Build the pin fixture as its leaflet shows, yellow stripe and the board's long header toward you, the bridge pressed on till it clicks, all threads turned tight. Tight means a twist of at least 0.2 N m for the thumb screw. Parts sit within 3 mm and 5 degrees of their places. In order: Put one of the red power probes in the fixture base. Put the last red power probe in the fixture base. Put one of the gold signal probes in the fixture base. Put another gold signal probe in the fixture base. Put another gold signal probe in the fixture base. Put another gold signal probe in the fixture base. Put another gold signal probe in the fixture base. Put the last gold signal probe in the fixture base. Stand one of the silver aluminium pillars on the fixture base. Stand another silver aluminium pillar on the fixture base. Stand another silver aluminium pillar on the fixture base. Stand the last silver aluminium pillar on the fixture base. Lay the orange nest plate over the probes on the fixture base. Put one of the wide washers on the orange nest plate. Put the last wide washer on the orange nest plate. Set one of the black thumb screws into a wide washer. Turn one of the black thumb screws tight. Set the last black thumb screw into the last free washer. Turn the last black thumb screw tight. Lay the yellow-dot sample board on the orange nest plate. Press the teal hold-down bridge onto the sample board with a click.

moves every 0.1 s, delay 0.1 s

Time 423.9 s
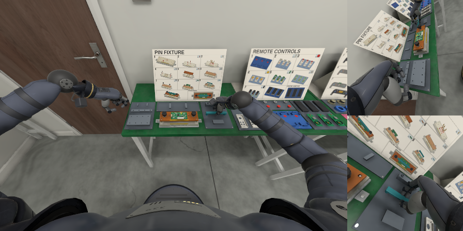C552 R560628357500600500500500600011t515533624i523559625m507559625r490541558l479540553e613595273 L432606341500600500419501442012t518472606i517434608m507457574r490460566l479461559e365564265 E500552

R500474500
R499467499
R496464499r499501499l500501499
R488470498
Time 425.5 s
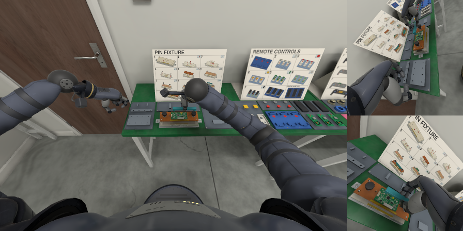C552 R507609346500600500500500600011t515533624i524558625m507559625r490542556l478542551e577597301 L432607341500600500419501442012t518472606i517434608m507457574r490460566l479461559e365564265 E500552

R492514498
R498513499
R500509500
R500506500
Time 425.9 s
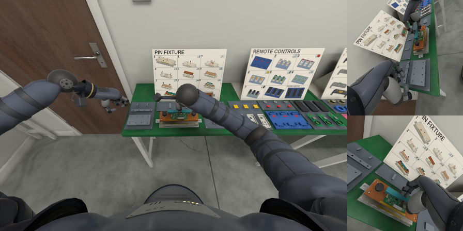C552 R505614346500600500500500600011t515533624i524558625m507559625r490542556l478542551e576599300 L432606341500600500419501442012t518472606i517434608m507457574r490460566l479461559e365564265 E500552

R500503500
hold
hold
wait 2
Rt503519493m499490495r500501499
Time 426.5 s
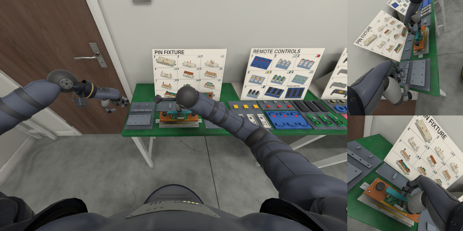C552 R505615346500600500499500600011t515533624i524558625m507559625r490542556l478542551e576599299 L432606341500600500419501442012t518472606i517434608m507457574r490460566l479461559e365564265 E500552

hold
hold
R500501500500501500500
R500503500
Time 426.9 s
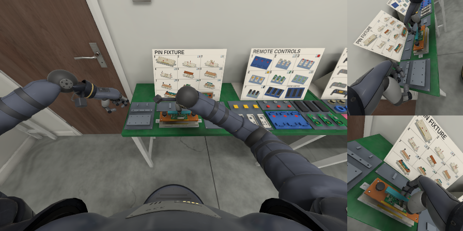C552 R505615346500600500500500600011t516533624i524558625m506559625r490543556l478542551e576599299 L432606341500600500419501442012t518472606i517434608m507457574r490460566l479461559e365564265 E500552

R500503500500501500500
R501503500
R500503500
R500503500
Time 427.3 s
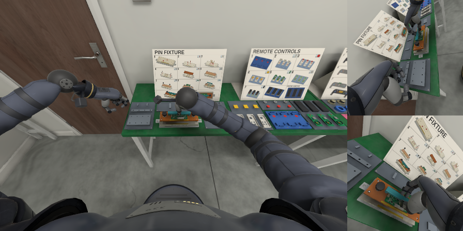C552 R505617346500600500501500600011t516533624i524558625m506559625r490543556l478542551e576600299 L432606341500600500419501442012t518472606i517434608m507457574r490460566l479461559e365564265 E500552

R500503500
R500504500
R500504500
R500504500
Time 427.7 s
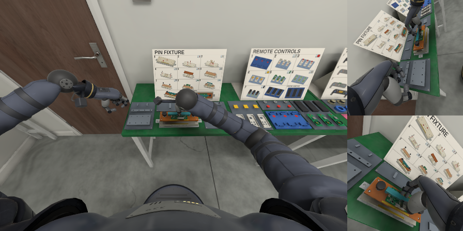C552 R505618346500600500501500600011t516533624i524558625m506559625r490543556l478542551e576601298 L432606341501600500419501442012t518472606i517434608m507457574r490460566l479461559e365564265 E500552

hold
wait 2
R501503500t504529488i497485494m499486493
R501505500t505535483i496482492m499483491
R500507500t505536482i496481492
